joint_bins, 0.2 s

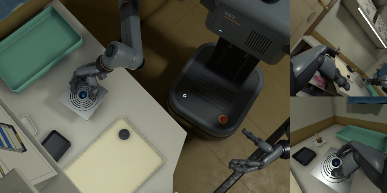R joints -2 55 -14 128 9 -89 132, 534 -374 90, 58 18 -79, 13 -98 -12, 31, tips 17 14 124, 26 78 125, 6 44 67, -13 42 59. L joints -34 60 -12 129 4 24 116, 414 181 143, 16 -98 -7, -98 -15 -16, 96, tips 17 13 122, 29 -106 124, 6 -107 125, -18 -107 121. Torso joints 592. Camera 745 34 1362, -24 -16 -96, -55 83 0

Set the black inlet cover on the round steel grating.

128 128 128 128 128 128 128 92 128 128 128 128 128 128 128 128 131 128 127 130 128 128 128 128 128 128 128 255 128 128 128 128 128 128 128 128 128 128 128 128 128
